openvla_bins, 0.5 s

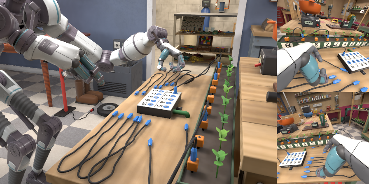R -146 -42 691, 39 52 76, 81 20 -55, 50, tips 22 10 153, 21 106 155, 9 54 92. L 150 -95 1172, -24 93 -27, -92 -13 36, 16, tips 24 -32 133, 26 -82 135, 9 -54 92. Base. Camera 409, 0 -93 -37

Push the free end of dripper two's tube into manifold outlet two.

128 128 128 128 128 128 108 128 128 128 128 128 128 128 128 128 101 175 70 128 169 143 32 128 129 129 128 124 129 128 128 130 128 128 128
